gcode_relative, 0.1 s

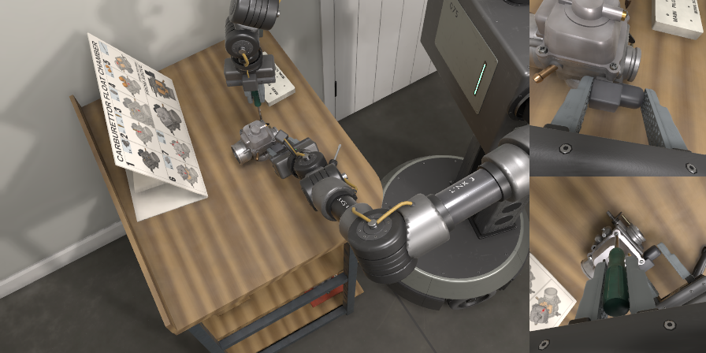R 553 -159 968, 0 0 -100, -97 26 0, 18. L 523 -86 834, 19 -79 -58, -97 -24 0, 50. Base. Camera 623 654 1989, -3 -50 -86, -96 26 -12

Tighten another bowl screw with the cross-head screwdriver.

T1 G91 G1 X-1.3 Y-0.2 Z0.3 A0.0 B0.0 C12.2 S8.0
T2 G91 G1 X0.0 Y0.0 Z0.0 A0.0 B0.0 C0.0 S40.9
